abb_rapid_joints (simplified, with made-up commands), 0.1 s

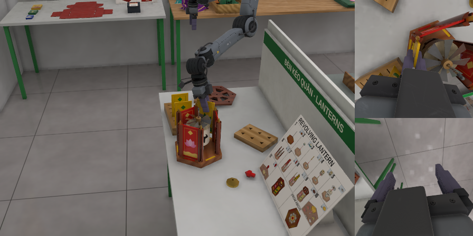R joints -23 17 -15 121 67 -100 -46, 260 -293 268, 0 0 -100, 0 -100 0, 94. L joints 7 19 30 64 18 -87 96, 326 625 192, -22 13 -97, 54 84 -1, 8. Torso joints 744. Base. Camera 597 2077 1080, -8 -84 -54, -99 10 -2
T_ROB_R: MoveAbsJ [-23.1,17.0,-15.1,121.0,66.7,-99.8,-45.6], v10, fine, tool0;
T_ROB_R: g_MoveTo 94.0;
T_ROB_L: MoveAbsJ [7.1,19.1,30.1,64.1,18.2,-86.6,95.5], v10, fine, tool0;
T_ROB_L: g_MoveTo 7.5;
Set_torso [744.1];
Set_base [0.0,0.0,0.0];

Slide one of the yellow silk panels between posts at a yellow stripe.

T_ROB_L: MoveAbsJ [9.2,18.8,30.5,57.5,17.7,-81.1,95.7], v300, fine, tool0;
T_ROB_L: g_MoveTo 5.7;
